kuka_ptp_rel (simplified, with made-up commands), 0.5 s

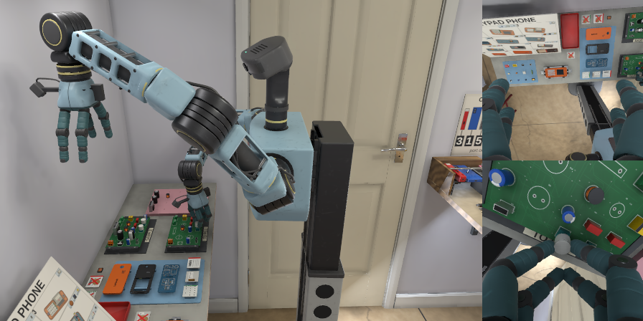R joints 77 51 -105 127 74 -82 135, 308 -170 45, -12 -9 -99, 56 -83 0, 13, tips 18 -15 131, 19 14 131, -19 7 131, -19 -5 131. L joints 153 33 -130 62 -47 115 -70, 454 296 534, 0 0 -100, 0 -100 0, 112, tips 19 66 131, 19 -66 131, -19 -66 131, -19 66 131. Torso joints 773. Base. Camera 103 998 813, 4 -91 -41, -100 -5 0

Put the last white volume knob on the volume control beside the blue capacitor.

R: PTP_REL {A1 -0.77, A2 -0.29, A3 -0.41, A4 -0.61, A5 -0.91, A6 0.61, A7 -0.03}
R: GRIP(0.3)
